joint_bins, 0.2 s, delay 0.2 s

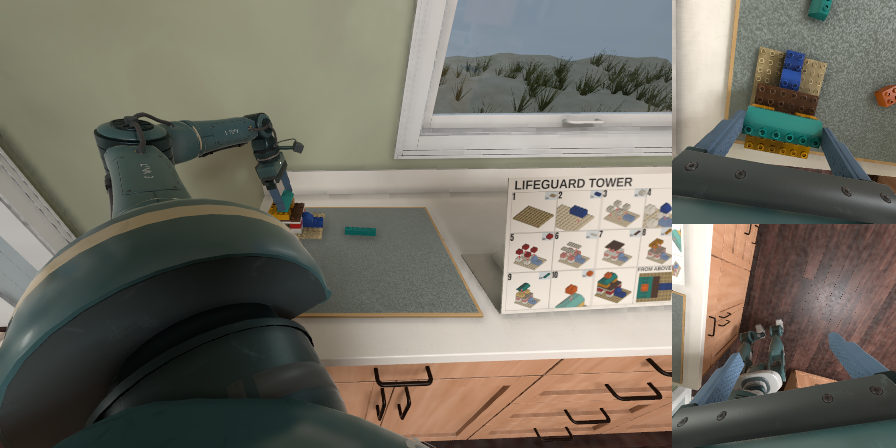R joints -16 143 44 84 -39 106 -150, 384 -272 465, 0 0 -100, 0 -100 0, 110. L joints 58 101 -70 66 -68 78 -72, 293 694 116, 18 -13 -98, -58 -82 0, 95. Torso joints 457. Base. Head 57 37. Camera 76 73 499, 43 67 -60, 84 -54 0

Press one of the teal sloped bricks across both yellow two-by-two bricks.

128 128 128 128 128 128 128 255 128 128 127 127 129 128 126 196 128 128 128 128 128 128
